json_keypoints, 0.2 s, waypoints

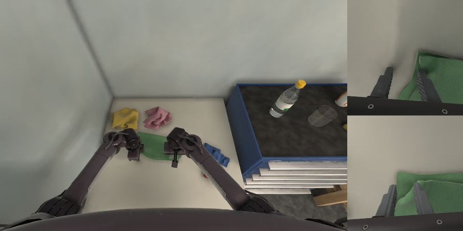R 438 -12 857, 4 0 -100, 1 100 0, 28. L 456 187 817, 3 0 -100, 100 0 3, 40. Base. Head 0 54. Camera 128 1 1643, 58 0 -81, 0 -100 0
{"right": {"points": [433.3, -12.4, 976.9, 437.8, -36.2, 856.9, 438.1, 11.7, 857.0]}, "left": {"points": [452.3, 187.4, 937.4, 486.0, 187.4, 818.4, 425.8, 187.4, 816.5]}, "base": [0.0, 0.0, 0.000], "head": [0.000, 0.949]}

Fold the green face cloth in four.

{"right": {"points": [433.5, -12.2, 976.9, 438.0, -36.0, 856.9, 438.3, 11.9, 857.0]}, "left": {"points": [454.6, 188.0, 936.6, 488.2, 188.1, 817.5, 427.8, 188.1, 815.8]}}
